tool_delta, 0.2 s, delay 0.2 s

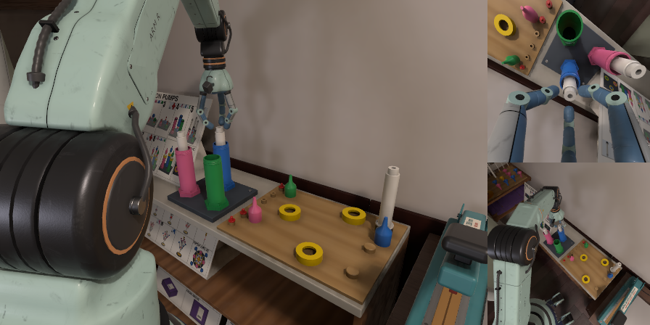R -81 227 819, 0 100 0, -78 0 62, 35, tips 0 -25 146, 22 13 146, -22 13 146. Base. Camera 448, -2 40 92, 100 5 0

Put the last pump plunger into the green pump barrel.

R491420466500500499503t500499500i501500501m499500500 B500500500
